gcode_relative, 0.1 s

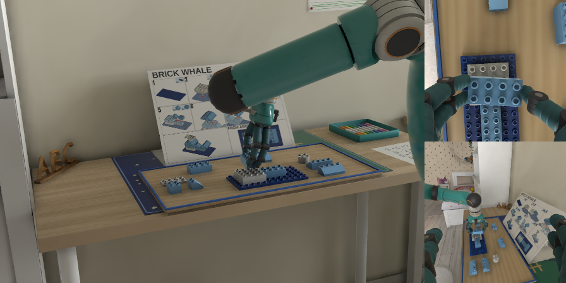R 397 -116 1121, 33 94 -12, 94 -32 6, 126, tips 0 -75 146, 12 74 147, -12 74 147. L 438 337 816, 6 29 -96, 98 -20 0, 57, tips 0 37 145, 12 -37 146, -12 -37 146. Base. Camera -735 942 1228, 89 -38 -27, -41 -91 -5

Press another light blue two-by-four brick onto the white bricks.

T2 G91 G1 X-3.3 Y-2.5 Z-2.2 A-0.1 B0.2 C1.5 S42.8
